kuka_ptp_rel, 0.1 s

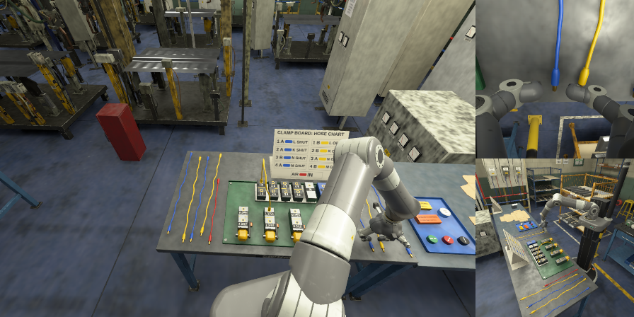R joints 40 72 -38 87 43 46 -8, 281 -562 53, -5 -6 -100, -27 -96 7, 28, tips 0 -27 158, 30 125 157, 0 24 160, -30 124 157. Torso joints 983. Base. Head -13 45. Camera 20 138 995, 69 -16 -71, -22 -97 0

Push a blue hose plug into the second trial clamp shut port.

PTP_REL {A1 0.12, A2 0.68, A3 -0.05, A4 -0.69, A5 -0.18, A6 0.22, A7 0.37}
GRIP(27.5)
